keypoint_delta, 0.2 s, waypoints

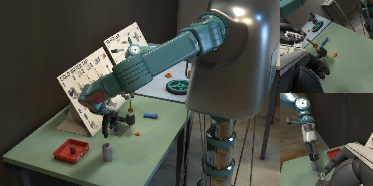R -54 701 1393, 34 70 -63, -88 1 -47, 5, tips 15 31 124, 16 59 125, 7 44 66. L -123 764 1221, 0 100 0, -38 0 -93, 51, tips 15 -14 124, 21 -80 125, 4 -80 125. Base. Camera 886, 0 44 90, 100 1 0

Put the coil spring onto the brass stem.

R503502500496502500504502505t500504499i500496499m500500500 L500500500498500496502500504t500500500i500500500m500500500 B500500500
